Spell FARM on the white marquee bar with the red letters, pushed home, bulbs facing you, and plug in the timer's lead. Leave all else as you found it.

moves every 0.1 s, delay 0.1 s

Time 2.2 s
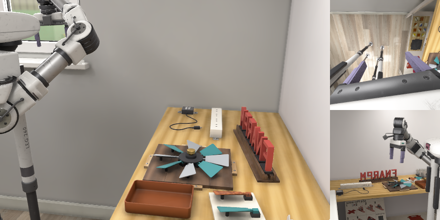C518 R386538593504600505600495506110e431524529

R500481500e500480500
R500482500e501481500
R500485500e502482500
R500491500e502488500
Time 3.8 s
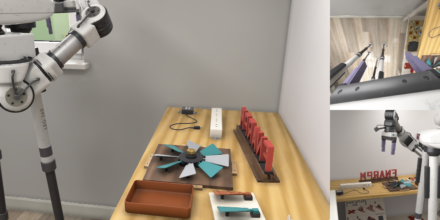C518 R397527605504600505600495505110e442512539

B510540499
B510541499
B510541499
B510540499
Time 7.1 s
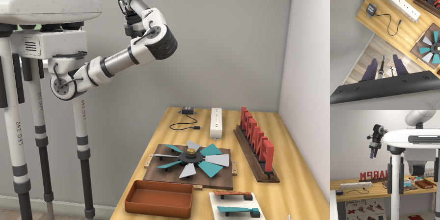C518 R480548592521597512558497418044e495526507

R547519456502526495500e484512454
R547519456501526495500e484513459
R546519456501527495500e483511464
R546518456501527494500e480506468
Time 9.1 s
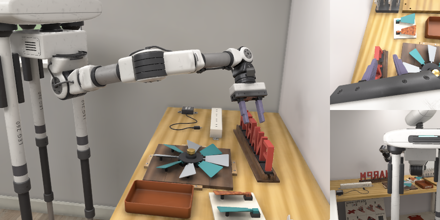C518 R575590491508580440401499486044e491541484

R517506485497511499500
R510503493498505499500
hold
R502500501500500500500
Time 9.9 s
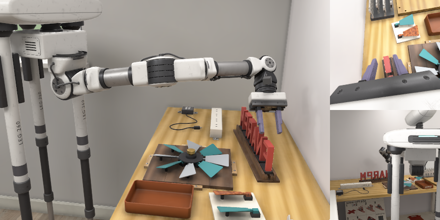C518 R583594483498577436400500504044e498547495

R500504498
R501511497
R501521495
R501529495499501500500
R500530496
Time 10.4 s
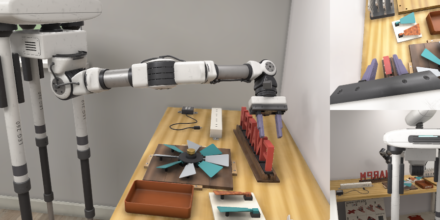C518 R583599482498577436400500504044e498549494

R500526499
R500518500
R500510501
R500504501
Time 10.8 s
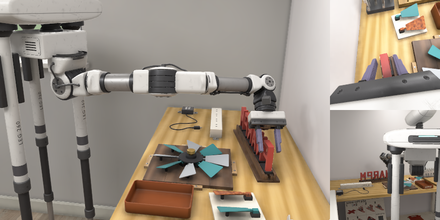C518 R583610481497576435400500505044e499555494

hold
R500500499500500500460
R500500500500500500460
R500500500500500500460
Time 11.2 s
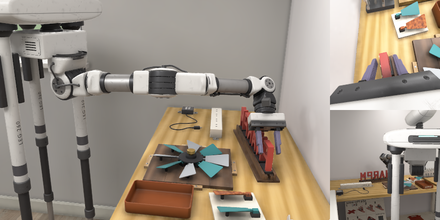C518 R583611481497576435400500504044e499556494

R500500500500500500460
R500500500500500500473
hold
hold
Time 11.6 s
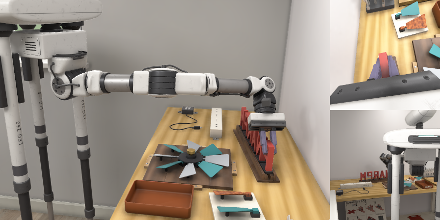C518 R583611481497576435400500504017e499556494

hold
R500493500
R500484500500499500500
R496474500500493500500
R490467502500487500500
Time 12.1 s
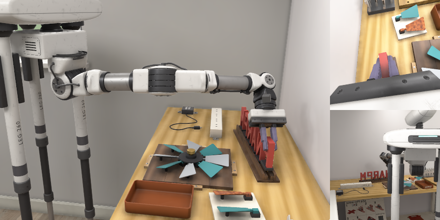C518 R583606481498576435400500502017e499554493

R480469507500481500500
R471475514500475500500
R473483529500471500500
R483490548500469501500
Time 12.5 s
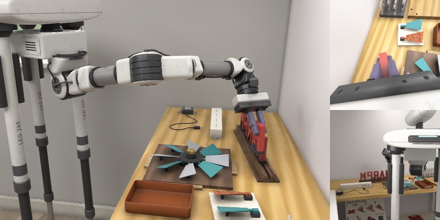C518 R574594486520576438404501470017e488542478

R494496561500468501500
R500499565500467501500
R502501566501467501500
R502501566501467500500
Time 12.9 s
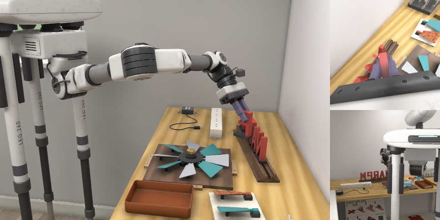C518 R572592512546576454430499429017e483537474

R501500567500467500500
R500500567500467500500
R500500567501467500500
R500500567501467500500
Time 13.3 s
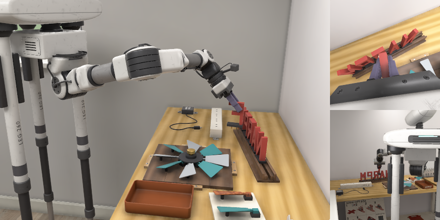C518 R572592541562576482472499404017e486538477

R499500567500467500500
R498501567500467500500
R497500566500467500500
R497500566501467500500
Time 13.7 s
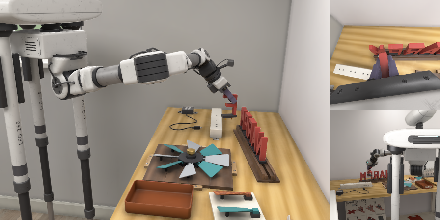C518 R572593570563577513522499402017e491542483

R496500566501467500500
R496500566500467500500
R495500566500467500500
R494500565500468500500
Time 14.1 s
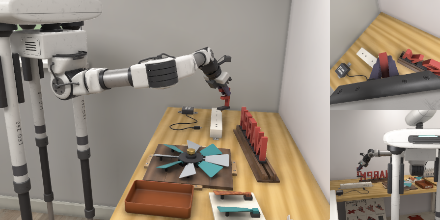C518 R570592599548577542566499425017e498548494

R494501563500468500500
R494502561500468500500
R494507551501472500500
R495512537501478500500
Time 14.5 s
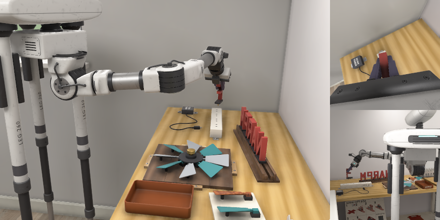C518 R568593626523577559593500464017e505557514

R497513522500485499500
R499510511500491499500
R499505504
R500502501500499500500
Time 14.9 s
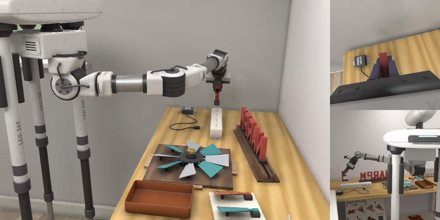C518 R567598635511577563599500483017e507563526

R500500500
hold
hold
R500501500
R501505500
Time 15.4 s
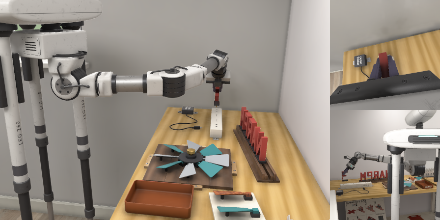C518 R567598635511577563599500483017e507563527

R502509499
R502509499501500500500
R501507499
R500507500
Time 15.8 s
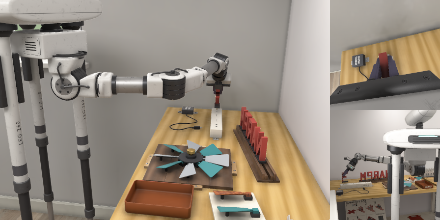C518 R568602635511576564599500483017e507565526

R500508500
R500509500
R500508500
R500508500
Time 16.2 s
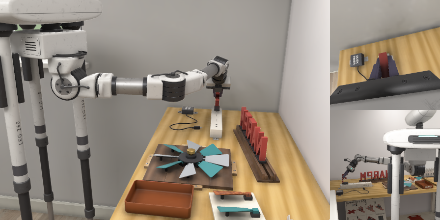C518 R567605635511576564599500483017e507567526

R500509500
R500514500
R500520500
R500521500
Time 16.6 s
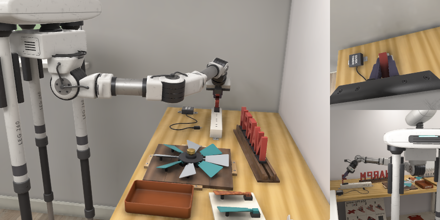C518 R567607635511576564599500483017e507568526

hold
hold
R500518500
R500514500
R500508500
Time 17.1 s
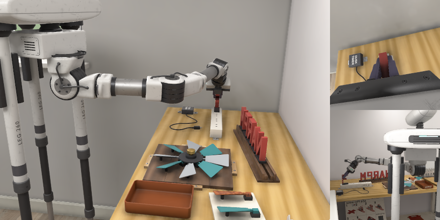C518 R567607635512575565599499483017e507569526

R500502500
R500499500
R500498500
R500497500
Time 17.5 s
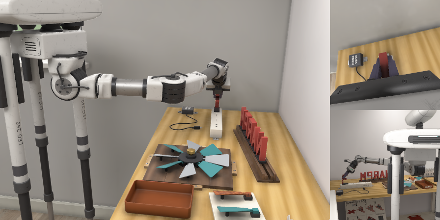C518 R568607635511575565599500483017e507569525

hold
hold
R500497499499500500527
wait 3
R500497500
hold
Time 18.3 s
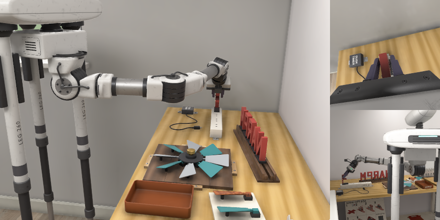C518 R568605635511575565599500483037e507568526

hold
hold
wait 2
R500493500
R500485499500502500500
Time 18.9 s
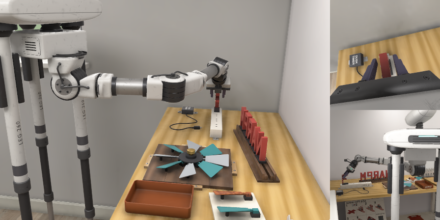C518 R568606635511576564599500483044e507568526

R503475494500510500500
R506469486500519500500
R509475473500527500500
R511486462500532500500
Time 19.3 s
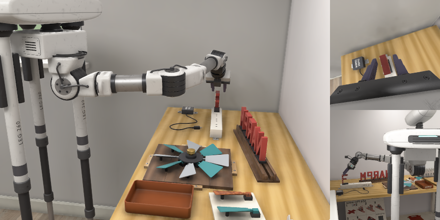C518 R569596632520576562595500469044e507560522

R513495455500534500500e491474467
R513500453500535500500
R512502452500535501500
R511503452500534501500
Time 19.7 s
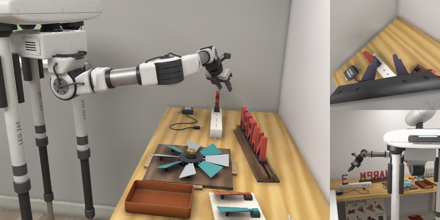C518 R574592613548576544568499427044e503548509

R511503452500534500500
R510503451500535500500
R509503451500535501500
R509502451500535501500
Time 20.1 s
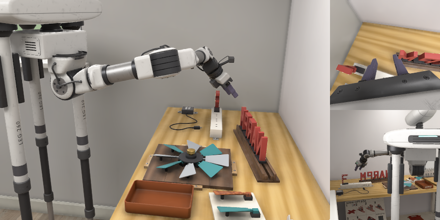C518 R578594592563576515523499403044e500541504

R508503451500535500500
R507503451500535500500
R506503451500535500500
R505502451500535500500
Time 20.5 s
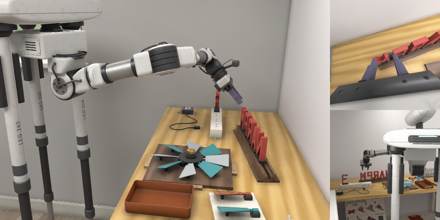C518 R581595570562576481471500404044e500539504

R505503452500534501500
R504503453500534501500
R504503453500535500500
R503503454500535500500
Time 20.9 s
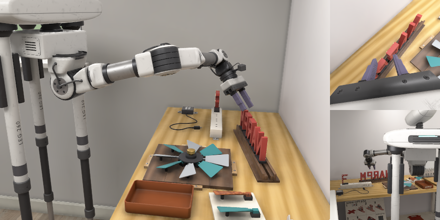C518 R583596549544577453427500431044e501541507

R503503454500534500500
R503502456500533500500
R502502461500529500500
R501501469500524500500
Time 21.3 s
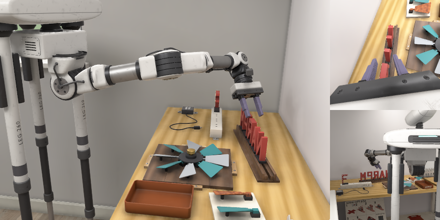C518 R584597529515577437403500477044e503546512

R501501479500516500500
R501501489500509500500
hold
R500500499
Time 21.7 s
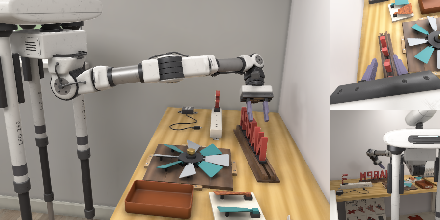C518 R585597519498577436400500503044e505549517

hold
hold
hold
R500507500
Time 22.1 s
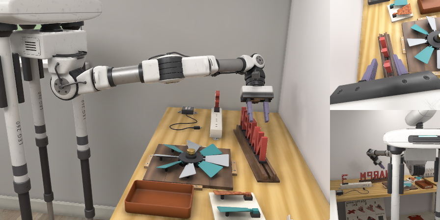C518 R585597519497577436400500504044e505549517

R500516500
R500526500
R501530500
R501523500
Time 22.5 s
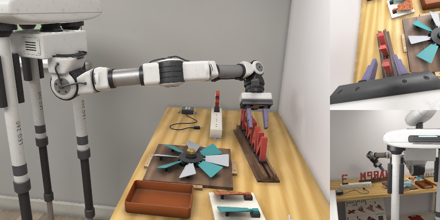C518 R585605519497577436400500504044e505552517

R500513500
R500506500
hold
hold
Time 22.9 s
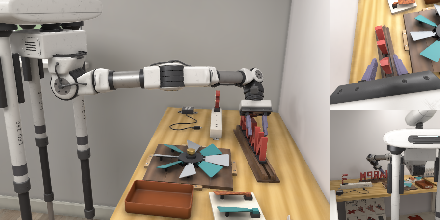C518 R585611519497577436400500504044e506556517

R500499500500500500460
R500499500500500500460
R500500500500500500460
hold
R500500500500500500460
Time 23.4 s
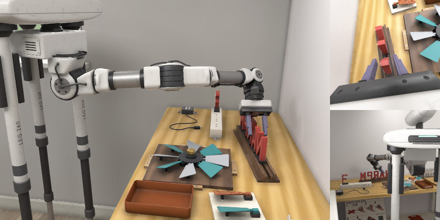C518 R585611519497577436400500504042e506556517

R500500500500500500473
hold
hold
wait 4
R500493500
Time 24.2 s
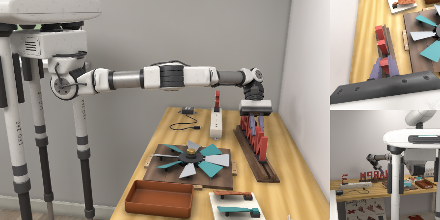C518 R585611519497577436400500504017e506556517

R500484500500498500500
R497474500500491500500
R492469500500482500500
R484471502500475500500
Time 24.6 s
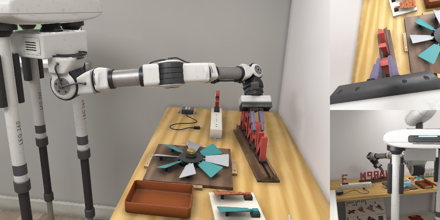C518 R584605519501577436400500498017e505552514

R477478506500471500500
R477485517500468500500
R480489529500467501500
R486494538500466501500
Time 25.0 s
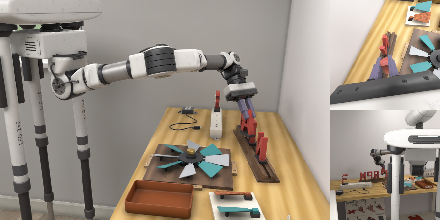C518 R576594522529576442410500456017e496539494

R493497543500466501500
R497499546500466500500
R499500547500466500500
R499500548500466500500
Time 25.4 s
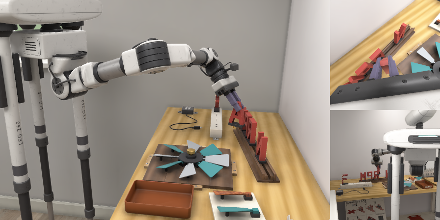C518 R572592540553577463443499418017e492535488

R498500548501466500500
R497500548501465501500
R497500547500465500500
R496501547500466500500
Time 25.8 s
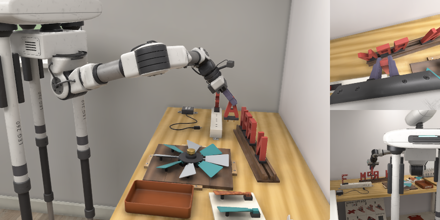C518 R572592562564577495492499400017e491537487

R495500548501466500500
R495500548501466500500
R494500547500466500500
R493500547500466500500
